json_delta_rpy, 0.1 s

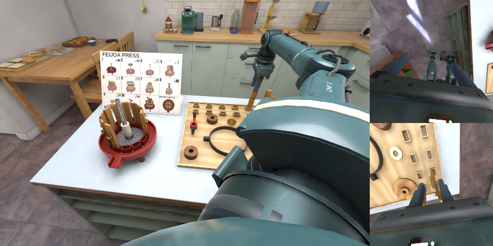R 264 -788 155, 5 -8 -100, 56 -82 10, 35. L 413 225 341, 0 0 -100, 0 -100 0, 110. Base. Head -50 41. Camera 84 -64 511, 49 -58 -66, -76 -65 0

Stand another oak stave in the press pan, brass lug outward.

{"right": {"position": {"x": -1.6, "y": -3.8, "z": -5.9}}}
